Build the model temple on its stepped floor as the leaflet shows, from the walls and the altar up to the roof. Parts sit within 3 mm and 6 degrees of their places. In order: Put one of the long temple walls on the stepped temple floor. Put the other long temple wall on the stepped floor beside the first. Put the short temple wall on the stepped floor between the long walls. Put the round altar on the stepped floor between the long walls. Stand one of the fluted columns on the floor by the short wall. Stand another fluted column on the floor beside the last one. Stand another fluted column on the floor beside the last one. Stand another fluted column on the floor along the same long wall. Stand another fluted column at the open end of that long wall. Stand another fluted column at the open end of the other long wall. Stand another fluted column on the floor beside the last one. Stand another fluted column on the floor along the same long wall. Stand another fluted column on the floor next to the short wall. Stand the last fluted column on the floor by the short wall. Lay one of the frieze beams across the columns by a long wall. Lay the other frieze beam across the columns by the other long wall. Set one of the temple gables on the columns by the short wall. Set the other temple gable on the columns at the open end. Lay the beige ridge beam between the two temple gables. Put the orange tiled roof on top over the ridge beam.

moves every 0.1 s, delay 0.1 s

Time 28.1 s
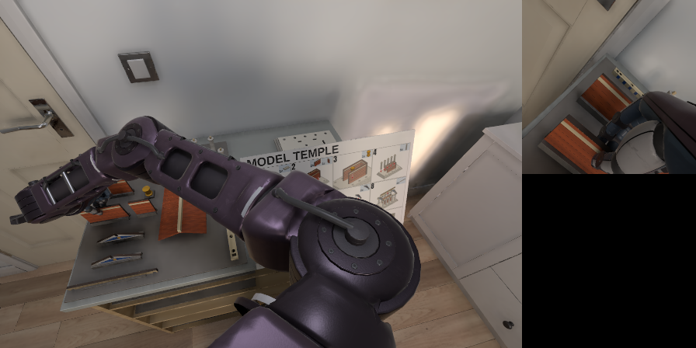C550 R389640332500600500480500598004t513531605i520546606m505547605r492534555l483533550e457568315 E444550

R500490498t501503499e499491501
R500486498
R500476499501500500500i500499500
R500463501503500501500
R501453506507500503500
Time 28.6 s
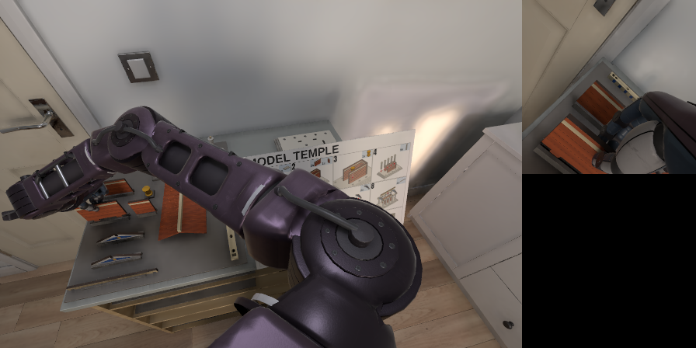C550 R389634332500600501480499598004t513531604i520547606m505547605r492534553l482533548e457564316 E444550

R502448512510499505500t500502500i500498499e508465510
R504449519512497506500e512460510
R508453527512495507500e519461514
R516459533510493506500e529470522
R524467538506492505500
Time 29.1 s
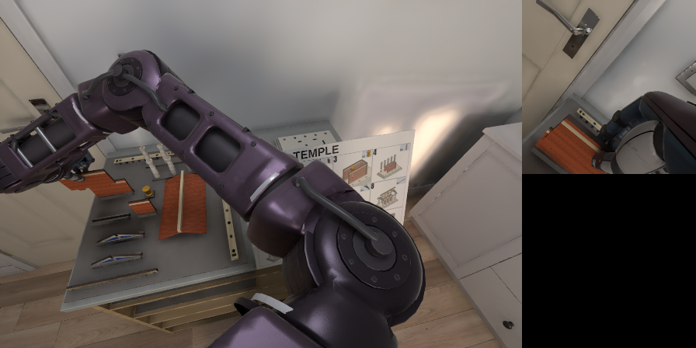C550 R390610341491598517477481595004t513531605i520547605m505547605r492534553l482533548e463546322 E444550

R531476540501492504500
R537484540498492502500
R541490536496493501500
R545495534494494500500
R547498531492496498500
